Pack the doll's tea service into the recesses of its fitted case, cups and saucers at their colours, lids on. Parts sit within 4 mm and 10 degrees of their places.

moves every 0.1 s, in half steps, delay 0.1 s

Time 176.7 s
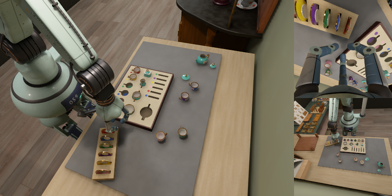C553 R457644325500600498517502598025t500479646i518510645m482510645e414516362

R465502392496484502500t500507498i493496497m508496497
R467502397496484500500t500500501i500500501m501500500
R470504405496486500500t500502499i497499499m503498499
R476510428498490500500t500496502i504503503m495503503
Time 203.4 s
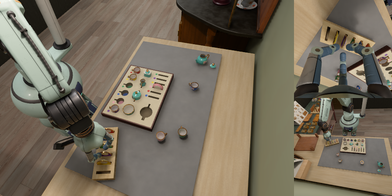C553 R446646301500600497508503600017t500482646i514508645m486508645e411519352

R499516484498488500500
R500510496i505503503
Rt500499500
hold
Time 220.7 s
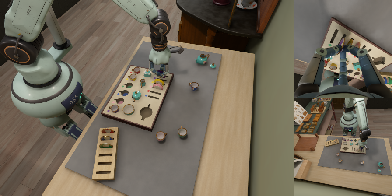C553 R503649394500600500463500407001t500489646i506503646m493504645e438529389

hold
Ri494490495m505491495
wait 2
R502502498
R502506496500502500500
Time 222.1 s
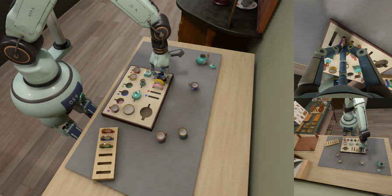C553 R504653394501600500462500407001t500489646i507503646m493504645e440531389

R500510500t500514492m504491496
R500510500
R500508500
hold
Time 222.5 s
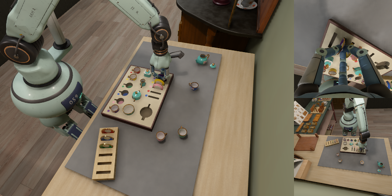C553 R504655394501600500462500407001t500489646i507503646m493504645e441532389

hold
R500500500
hold
Rt500507497i497495498m502495498
Rt500501500i499500500m501500500
Rt500498500i502501500m498501500
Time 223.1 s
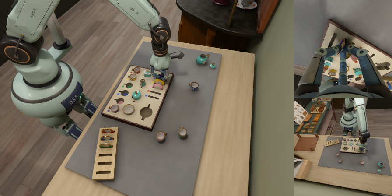C553 R504655394501600500462500407002t500488647i507504646m493504646e441533389

Rt500496500i504502500m496502500
Rt500495499i507503500m494503500
Rt500495499i507504500m494503500
Rt500499500i505503500m496502501
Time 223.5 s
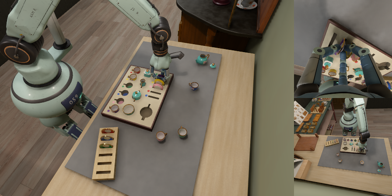C553 R504655394501600500462500407013t500483646i511506646m489507646e441533389

Ri502501500
hold
hold
hold
R500492502
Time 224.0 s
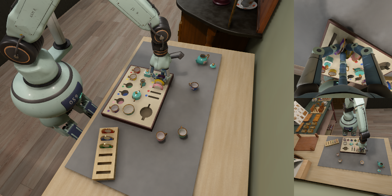C553 R504655394501600500462500407017t500483647i515508646m486508647e441533389

R502484504
R502474502
R500468498
R499466484
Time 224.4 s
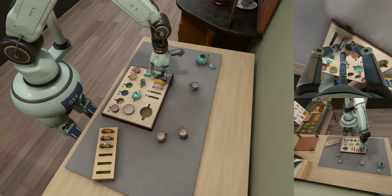C553 R504651394501600500462500407017t500483647i515508646m486508647e440531390

R497472466500498500500t500494500i505503500m494503500
R496482435500496502500t500485500i513508500m486508500
R494492407500496502500t500486500
R494498389500496500500
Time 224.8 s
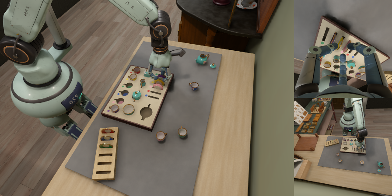C553 R504646384500600500464500407036t500473647i522513646m478513647e437528386

R493500381500494500500
R491500377500492500500
R493500377500494500500
R493500375498494500500
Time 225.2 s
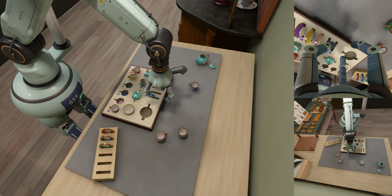C553 R502646358500600501468501405048t500468647i527516646m472516647e436529375

R493502375498494500500
R490510383500494500500
R492518391500494500500
R493528419498496500500
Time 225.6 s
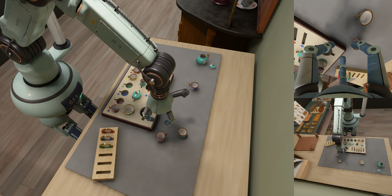C553 R500647331500600501473501404048t500468647i528516646m472516647e436533363

R497534446498498500500
R500530474
R499522492
R500512500
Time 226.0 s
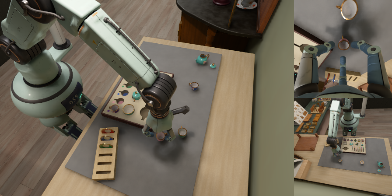C553 R499653321500600501474501403048t500468647i528516646m472516647e438540355

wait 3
R500500500
hold
hold
R500506498500502500500
R502514496498504500500
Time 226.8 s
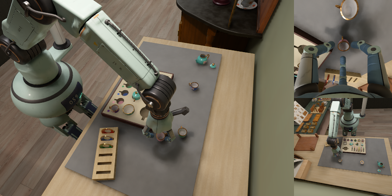C553 R499654321500600500474500403048t500468647i528516646m472516647e439540355

R502520496498504500500
R500520498t500505500i496498500m504498500
R500514500500502500500
R500508500t500505500i496498500m504498500
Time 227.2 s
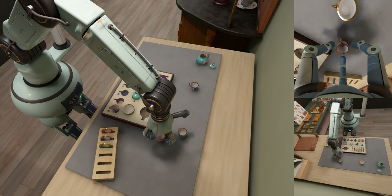C553 R500658320500600499472499404046t500469647i527516646m473516647e440543354

Rt500505500i496498500m504497500
Rt500505500i497498500m504497500
Rt500505500i497498500m504498500
Rt500503500i496497500m502499500
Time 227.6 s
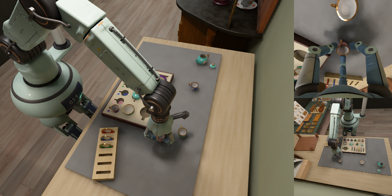C553 R500659320500600500471499404034t500476647i522513646m478513647e440543354

Rt500502499i499499499m503499499
Rt500506497i494496497m507495496
R500498500t500508496i492495496m510494495
R500490500500498500500t500507497m509494496
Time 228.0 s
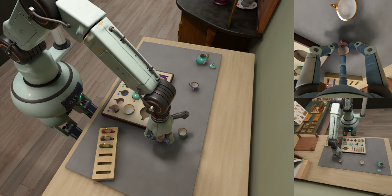C553 R500659320500600499471499404032t500477647i521512646m479512647e440543354

R496478504500494500500
R487462513500482500500
R476452524500466500500
R462452539500442500500
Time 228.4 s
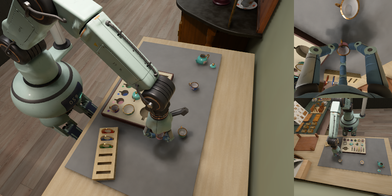C553 R498654321500600499478499403031t500478646i521512646m479512646e438539356

R449460552502424500500
R441474559502412500500t500508497i490495496m510493496
R438488563502406500500t500509496i489494495m511492495
R438498563500408500500i488494495m512492495
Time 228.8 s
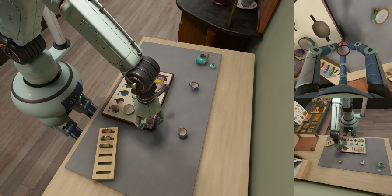C553 R490646330501600499522499402031t500478646i521512646m479512646e429527363

R438500563500406500500
R438498563502406502500
R438498563502406502500
R438500563502406500500
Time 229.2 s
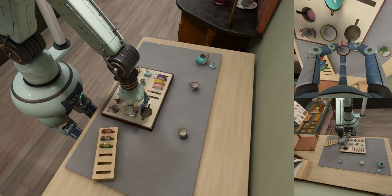C553 R475646346501600500585499448030t500478646i520512646m479512646e421518370

R438500563502408500500
R441502559500412500500
R447504553500418500500
R460512541502438502500
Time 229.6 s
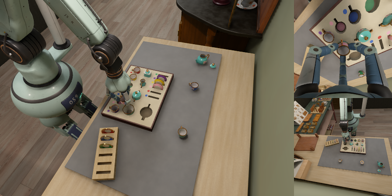C553 R461646359501600500599499515030t500478646i520512646m479512646e413512376

R473520528502458502500
R487522515500478500500t500507497i491494496m511494495
R495518506t500506498i493495497m509495496
hold
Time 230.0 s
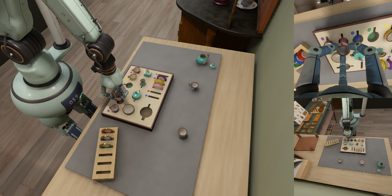C553 R455649366501600500588499548030t500478646i520512646m479512646e412512378

Ri493496497
R500500498m508495497
hold
hold
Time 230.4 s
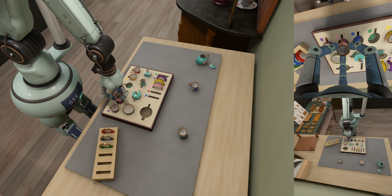C553 R455651366501600500588499548031t500478646i521512646m479512646e413512377

hold
R500502500
R500506500
R502510500500502500500
R502512500
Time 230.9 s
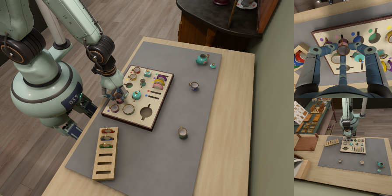C553 R455651366501600500588499547031t500478646i520512646m479512646e414512377

R500512500
R500510500
R500510500
R500512500
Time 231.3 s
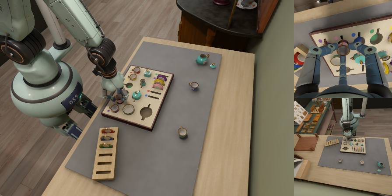C553 R455653366501600500588499547031t500478646i520512646m479512646e416514377

R500512500
R500510500
R500510500
R500512500
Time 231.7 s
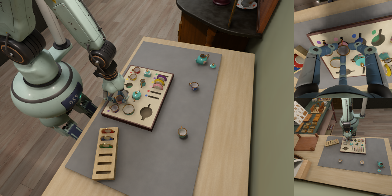C553 R455656366501600500588499547031t500478646i520512646m479512646e418515376

R500510500
hold
Ri492496497m509494496
Rt500508497i490496496m510493495
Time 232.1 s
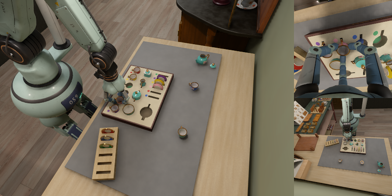C553 R455658366501600500588499547031t500478646i520512646m479512646e420516375

Rt500507498i492497498m508494497
Rt500503499i496498499m504497499
Rt500499500i500499500m500501500
Rt500498500i502501500m498501500
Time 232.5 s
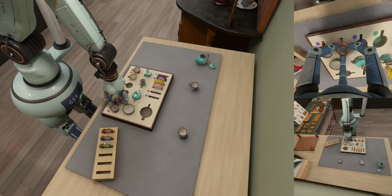C553 R455658366501600500588499547031t500478646i520513646m479512646e420516375

Rt500496500i504502500m497502500
Rm497502500
Rt500496500i501501500m498501500
Ri501500500
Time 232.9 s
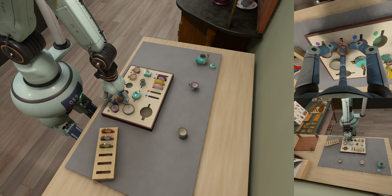C553 R455658366501600500588499547040t500473647i524514646m475514647e420516375

hold
R500494500
R500484500
R498470496500496500500m500501500
R497456486500490500500i501501500
